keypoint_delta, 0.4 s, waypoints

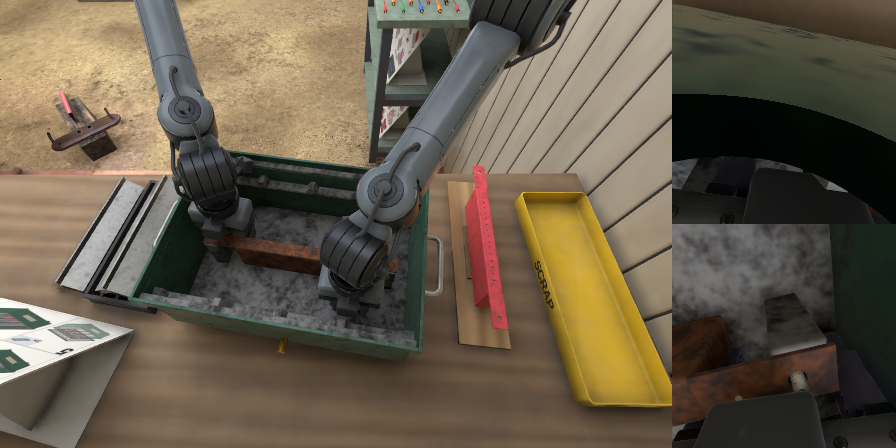R -214 587 321, -11 99 2, -98 -11 17, 66. L 18 589 188, 0 100 0, -99 0 17, 38. Base. Camera 640, -1 86 51, 100 1 0

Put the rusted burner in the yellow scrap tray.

R504501499512498498512506498 L500500500502500501502499501 B500500500
